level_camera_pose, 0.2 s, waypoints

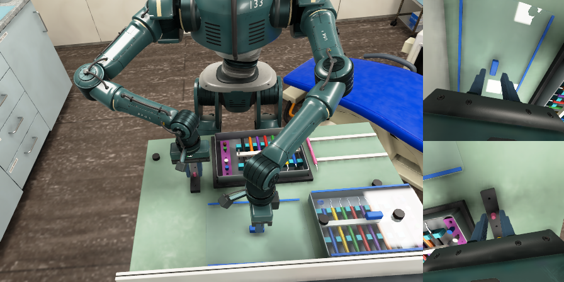R -115 762 594, 0 100 0, -100 0 -4, 26. L 63 737 404, 0 100 0, -1 0 100, 34. Base. Camera 1647, -6 72 69, 100 8 0
R471690398500600500400500496026 L516684351500600500499500600034 B500500500

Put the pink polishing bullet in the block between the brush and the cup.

R471691398500600499400500497026 L516684351499600501497499600034
